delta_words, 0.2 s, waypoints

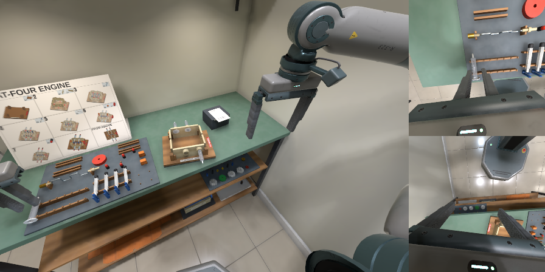R 202 305 352, 0 100 0, -97 0 -23, 128. L -570 499 210, 1 100 0, 88 -1 48, 29. Base. Head -13 43. Camera 578, 0 68 73, 100 0 0

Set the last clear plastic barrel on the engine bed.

R right 0 L left 8 down 7 near 5 cw 3 B500500500
